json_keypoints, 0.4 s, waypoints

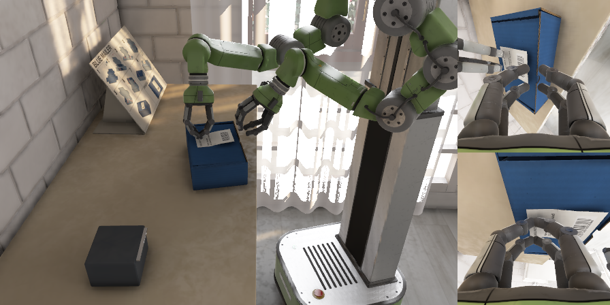R 543 -29 101, 10 36 -93, -99 7 -8, 0, tips 18 -4 145, 18 5 145, -18 4 145, -18 -5 145. L 402 -16 114, 64 -4 -77, -77 6 -64, 14, tips 18 15 147, 18 -15 147, -18 -15 147, -18 15 147. Base. Camera 697 1065 754, -18 -82 -55, -97 23 -2
{"right": {"points": [530.5, -72.4, 212.1, 552.7, -29.8, 101.7, 532.8, -28.3, 100.1], "thumb": [18.3, -3.6, 145.2], "index": [18.4, 5.3, 144.9], "middle": [-18.4, 3.9, 145.2], "ring": [-18.4, -5.3, 145.0]}, "left": {"points": [325.3, -11.1, 206.2, 388.6, -15.3, 103.0, 414.6, -17.3, 124.5], "thumb": [18.3, 14.8, 146.9], "index": [18.4, -15.0, 146.8], "middle": [-18.4, -14.5, 146.9], "ring": [-18.4, 15.3, 146.7]}, "base": [0.0, 0.0, 0.000]}

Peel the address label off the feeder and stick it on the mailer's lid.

{"right": {"points": [529.7, -73.5, 199.1, 550.4, -30.3, 88.7, 530.2, -28.8, 87.3], "thumb": [18.8, 22.7, 128.6], "index": [18.4, -32.1, 119.2], "middle": [-18.4, -33.1, 117.9], "ring": [-18.4, 31.6, 118.8]}, "left": {"points": [313.4, -10.1, 207.3, 378.7, -14.2, 105.4, 404.3, -16.1, 127.4], "thumb": [18.3, 14.7, 147.0], "index": [18.4, -14.7, 146.8], "ring": [-18.4, 15.6, 147.0]}, "base": [0.1, 0.0, 0.000]}
